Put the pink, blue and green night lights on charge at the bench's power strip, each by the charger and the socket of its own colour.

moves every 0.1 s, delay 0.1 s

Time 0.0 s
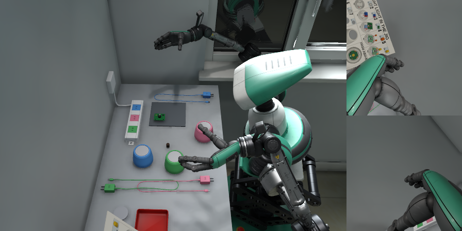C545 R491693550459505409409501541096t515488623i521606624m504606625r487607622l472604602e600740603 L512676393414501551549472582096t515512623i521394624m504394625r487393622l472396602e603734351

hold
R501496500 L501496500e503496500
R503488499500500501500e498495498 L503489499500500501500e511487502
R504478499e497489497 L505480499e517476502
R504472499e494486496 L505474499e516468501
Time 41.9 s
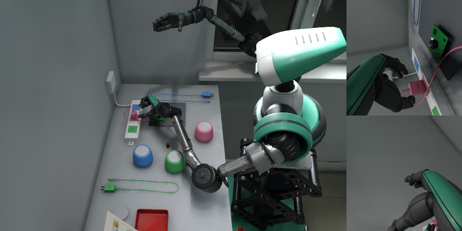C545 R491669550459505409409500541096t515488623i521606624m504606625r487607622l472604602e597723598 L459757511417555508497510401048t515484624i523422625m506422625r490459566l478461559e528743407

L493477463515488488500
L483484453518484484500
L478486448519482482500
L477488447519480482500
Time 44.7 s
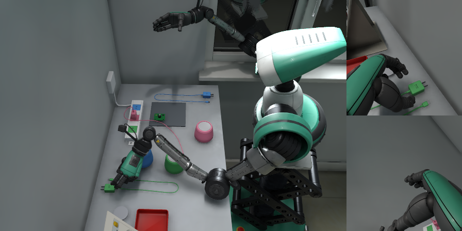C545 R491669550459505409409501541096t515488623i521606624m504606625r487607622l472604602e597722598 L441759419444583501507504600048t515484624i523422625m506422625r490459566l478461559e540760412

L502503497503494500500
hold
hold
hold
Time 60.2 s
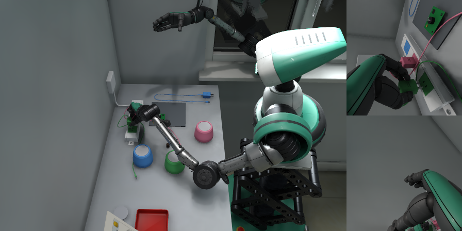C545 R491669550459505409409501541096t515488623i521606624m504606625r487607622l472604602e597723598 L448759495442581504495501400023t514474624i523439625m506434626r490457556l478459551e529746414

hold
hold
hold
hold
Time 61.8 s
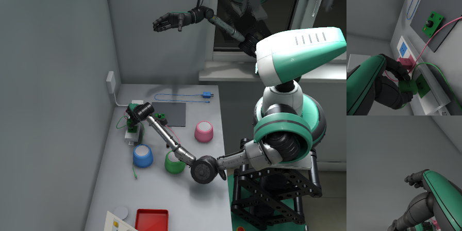C545 R491669550459505409409500541096t515488623i521606624m504606625r487607622l472604602e597723598 L448761496450586503493499400022t513474624i523439624m506434626r490457556l478459551e527743418

L500502497t504465486i498512496m498523488
L499500496t503472490i499509497m499519490
L500500498t503473491i499508497m502520490
L500500500t504470489i498510496m501521489
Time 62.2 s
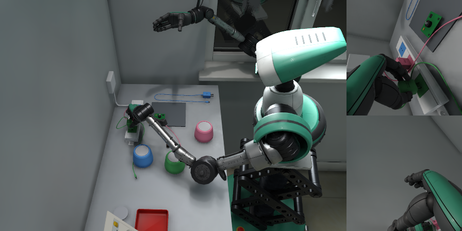C545 R491669551459505409409501541096t515488623i521606624m504606625r487607622l472604602e597723598 L449761495450587503492500400022t514474624i523439625m506434625r490457556l478459551e527743417

L500501502t503467487i498512495
L499501503t503468488i498511496m498520490
L498501502t503473491i499508497m500519491
L497501501t503470489i498510497m500520490
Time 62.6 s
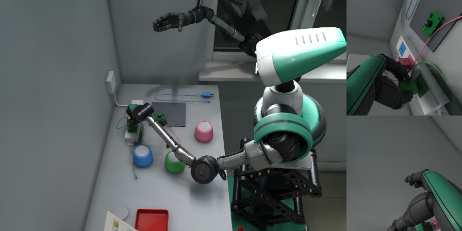C545 R491669550459505409409500541096t515488623i521606624m504606625r487607622l472604602e597723598 L448761495450587503493499400022t513474624i523439625m506435625r490457556l478459551e527743418

L496501500t504466487i498512496m499522489
L496502499501500501500t504464486
L499503499501500505500
L503506499500500509500t505465486
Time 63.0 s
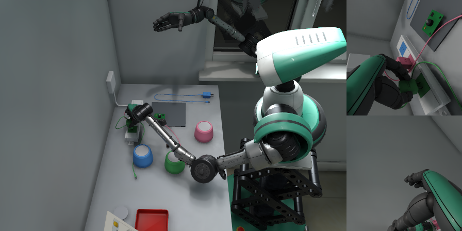C545 R492669550459505409409500541096t515488623i521606624m504606625r487607622l472604602e597723598 L448761496450586504492500400022t513474624i524439625m509434626r490457556l478459551e527743418

L506507499500500511500
L506507499500500511500
L504506499500500507500
hold
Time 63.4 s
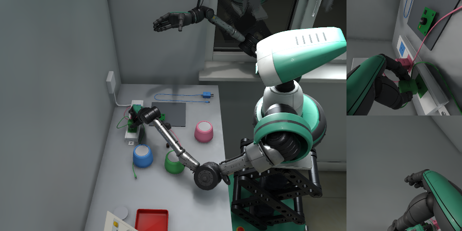C545 R491669550459505409409500541096t515488623i521606624m504606625r487607622l472604602e597723598 L450762496438578504492499400022t513474624i524439625m509434626r490457556l478459551e530748414

hold
hold
L500507498504500501500t509452476i496519492m495528484
L501511496508500501500t510450472i496521490m495530482
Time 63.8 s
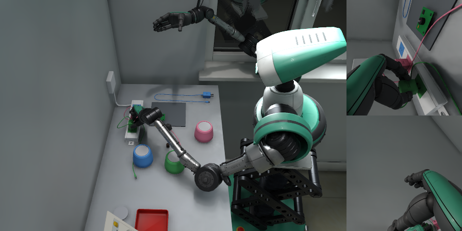C545 R491669550459505409409500541096t515488623i521606624m504606625r487607622l472604602e597723598 L450763496437577504492499400022t513474624i524440625m509434625r490457556l478459551e531749413

L501516496507500501500t511449471
L499520498m496530482
L498524499
L497527499t511449471i499524489m498528486
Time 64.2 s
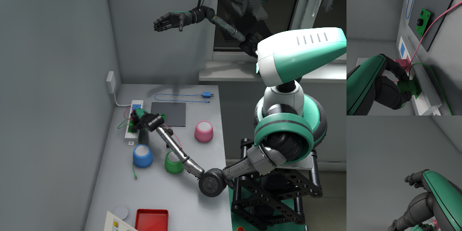C545 R492669550459505409409500541096t515488623i521606624m504606625r487607622l472604602e597723598 L451765495435575511492508401022t511473624i520439625m507434625r490457556l478459551e534752410

L496525499
hold
Lt513453473i497509495m499531485
Li500497502
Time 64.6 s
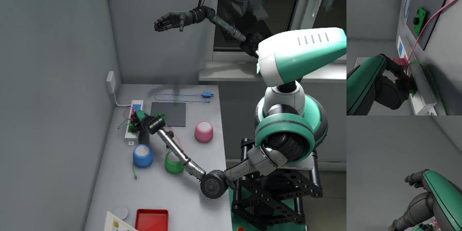C545 R493669549459505409409500541096t515488623i521606624m504606625r487607622l472604602e597723598 L451767493434574511492508401007t508468622i520462615m505429626r490457556l478459551e535754409

L497518503
L498509501i500498501m499534484
L499499500498501496500
L499496501
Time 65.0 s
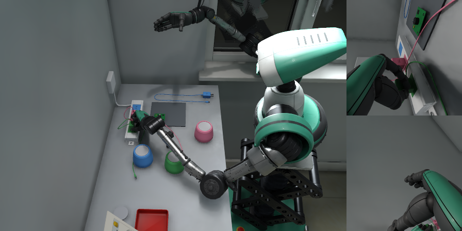C545 R492669550459505409409500541096t515488623i521606624m504606625r487607622l472604602e597723598 L451766493435575511492508401008t508467621i520460616m505428627r490457556l478459551e535754408

L499495501
hold
hold
Lt511458475i500501500m500536482
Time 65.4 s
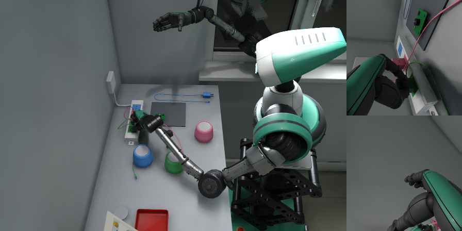C545 R491669550459505409409500541096t515488623i521606624m504606625r487607622l472604602e597723598 L451766493437577510491506401008t510466622i520459616m505428628r490457556l478459551e534753408

hold
Lt508465483m500528488
Lt503488496i500500499m499510497
Lt500501500i500499500m499500500
Li500498501m499499500
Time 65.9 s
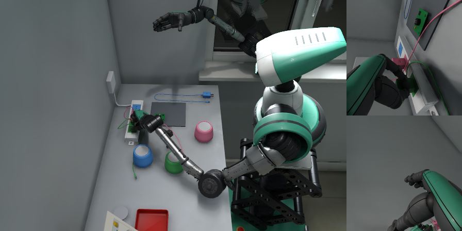C545 R491669550459505409409500541096t515488623i521606624m504606625r487607622l472604602e597723598 L451766493437577510492507401009t510467622i520460615m506427628r490457556l478459551e534752408

Lt500501500i500497502m499499500
L500498501t500501500i500496502m499498500
Lt501506500i500488504m500496499r500501501l500501501
Lt503514501i501472508m501493498r500501502l501502503
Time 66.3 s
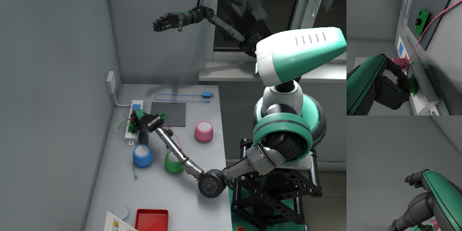C545 R491669550459505409409500541096t515488623i521606624m504606625r487607622l472604602e597723598 L451765493436577510492507401014t510470622i520458616m504424628r490457556l478459551e534752408

Lt504514501i503462508r500502506l501502505
Lt503508501i504462505m501499498r500501504
Lt502503501i505475501m501503499r500501506
Li501500501r500501505l500500502
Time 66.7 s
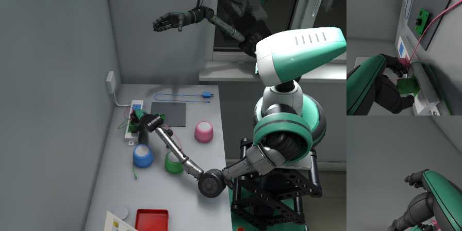C545 R491669550459505409409501541096t515488623i521606624m504606625r487607622l472604602e597723598 L451765493436576510492507401052t514484624i523415625m506419625r490459561l479461556e534752409

Li499510501m500502500r500501503
Li499511501r500500502l500500502
Lm500501500
Li500502500l501500502
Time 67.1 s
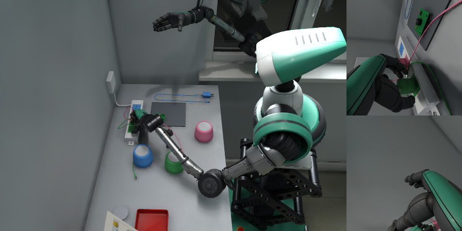C545 R491669550459505409409500541096t515488623i521606624m504606625r487607622l472604602e597723598 L451765493436576510492507401047t514484624i524422626m506422625r490460566l478461558e534752409

hold
L501499500t501503500i500497500m500497500
L504495499t501508500i500492500m500492500
L508490498t500507500
L513481497
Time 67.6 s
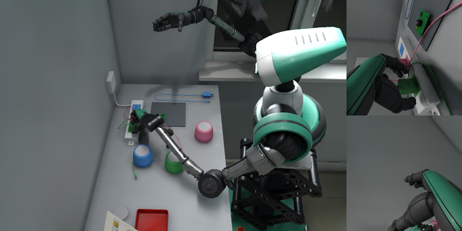C545 R491669550459505409409501541096t515488623i521606624m504606625r487607622l472604602e597723598 L452764493436576510492507401057t515489624i524417626m506417625r490460566l479461560e534752408

L517472497
L517463498503498499500i500499500
L514458500508496497500
L506457503515492494500
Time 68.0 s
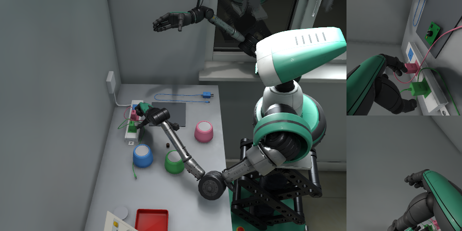C545 R491669550459505409409500541096t515488623i521606624m504606625r487607622l472604602e597723598 L458752492437577512494510401062t515492624i524415626m506415625r490460566l479461560e534751406

L499458505521488491500e500503512
L494460507524485488500
L493461507525485486500
L497464503525486484500
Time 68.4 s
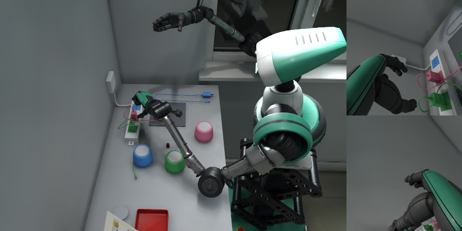C545 R491669550459505409409501541096t515488623i521606624m504606625r487607622l472604602e597723598 L458735495444579524514537408062t515492624i524415626m506415625r490460566l479461560e533752409

L503470497524488482500
L511477489523492479500
L518482483522495477500
L520487480519494475500
